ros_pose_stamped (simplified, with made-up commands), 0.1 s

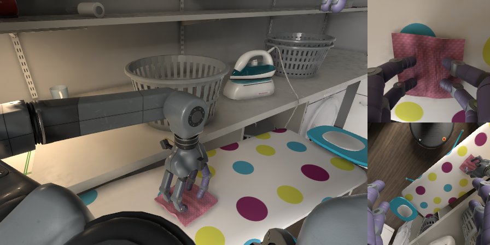R 449 -53 465, 0 0 -100, 0 100 0, 151, tips 22 -87 176, 22 87 176, -22 87 176, -22 -87 176. L 468 271 -19, 0 0 -100, 84 -55 0, 44, tips 22 32 176, 22 -31 176, -22 -31 176, -22 31 176. Camera 15 187 464, 86 17 -47, 19 -98 -1
right_pose: {position: {x: 0.4491, y: -0.0527, z: 0.4648}, orientation: {x: 0.000, y: -1.000, z: 0.000, w: 0.000}}
right_gripper: {position: 0.1513}
right_thumb: {thumb_x: 0.0221, thumb_y: -0.0874, thumb_z: 0.1760}
right_index: {index_x: 0.0221, index_y: 0.0872, index_z: 0.1761}
right_middle: {middle_x: -0.0221, middle_y: 0.0872, middle_z: 0.1761}
right_ring: {ring_x: -0.0221, ring_y: -0.0872, ring_z: 0.1761}
left_pose: {position: {x: 0.4680, y: 0.2711, z: -0.0193}, orientation: {x: -0.879, y: -0.477, z: 0.001, w: 0.000}}
left_gripper: {position: 0.0439}
left_thumb: {thumb_x: 0.0220, thumb_y: 0.0318, thumb_z: 0.1756}
left_index: {index_x: 0.0221, index_y: -0.0313, index_z: 0.1756}
left_middle: {middle_x: -0.0221, middle_y: -0.0313, middle_z: 0.1759}
left_ring: {ring_x: -0.0221, ring_y: 0.0314, ring_z: 0.1759}

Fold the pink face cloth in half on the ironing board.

right_pose: {position: {x: 0.4493, y: -0.0526, z: 0.4648}, orientation: {x: 0.000, y: -1.000, z: 0.000, w: 0.000}}
left_pose: {position: {x: 0.4680, y: 0.2712, z: -0.0205}, orientation: {x: -0.879, y: -0.476, z: 0.001, w: 0.000}}
left_gripper: {position: 0.0377}
left_thumb: {thumb_x: 0.0220, thumb_y: 0.0278, thumb_z: 0.1751}
left_index: {index_x: 0.0221, index_y: -0.0258, index_z: 0.1745}
left_middle: {middle_x: -0.0221, middle_y: -0.0253, middle_z: 0.1749}
left_ring: {ring_x: -0.0221, ring_y: 0.0255, ring_z: 0.1749}
